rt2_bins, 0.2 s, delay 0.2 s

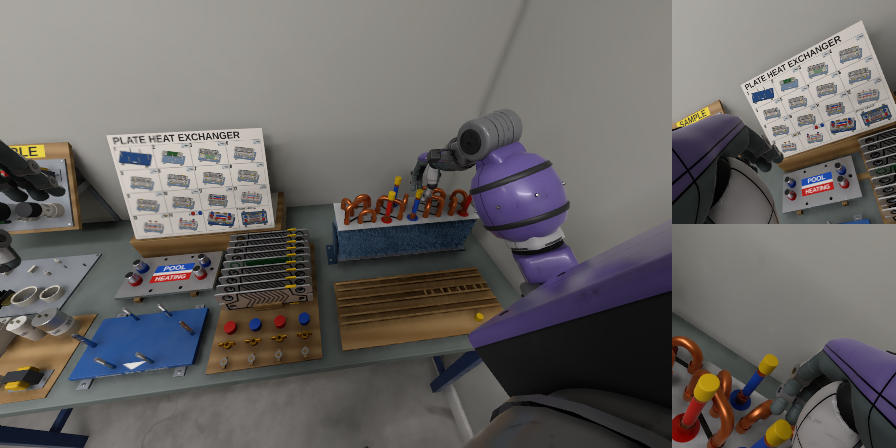R 435 -449 256, 4 2 -100, 94 -34 3, 29, tips 15 25 124, 24 69 126, 6 69 125, -10 40 65. L 408 167 444, 0 0 -100, -100 0 0, 96, tips 15 12 123, 21 -106 124, 4 -106 125, -13 -107 122. Base. Head -27 44. Camera 102 -37 609, 64 -33 -70, -46 -89 0

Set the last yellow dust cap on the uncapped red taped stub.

0 117 128 142 128 129 120 176 128 128 128 128 128 128 128 128 128 128 128 128 128 128 128 128 128 128 0 128 128 128 128 128 128 128 128 128 128 128 128 128 128 128 128 128
